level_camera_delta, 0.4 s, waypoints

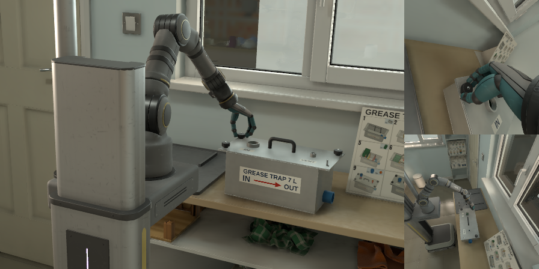R 150 522 1827, 0 100 0, 99 0 13, 25, tips 12 19 105, 18 57 105, 3 56 105. Base. Camera 692, 1 28 96, 100 -3 0

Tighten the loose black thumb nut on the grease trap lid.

R499501498500412500504t501499499i500502500m500503500 B500500500
